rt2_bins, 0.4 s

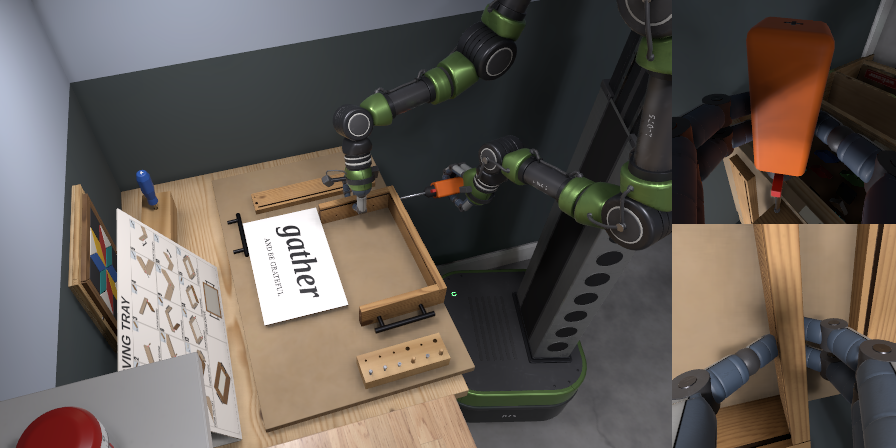R 505 9 913, 7 -18 -98, 27 -94 19, 9, tips 0 -11 143, 12 15 146, -12 15 146. L 253 -59 888, 35 -65 -67, -15 67 -73, 35, tips 0 27 145, 12 -25 145, -12 -25 145. Base. Camera 538 940 1951, 1 -64 -77, -100 1 -3

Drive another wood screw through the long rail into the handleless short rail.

0 128 128 127 128 128 128 255 128 128 128 128 128 128 128 128 128 128 128 128 128 128 128 214 128 128 128 128 128 128 128 128 128 128 128 128
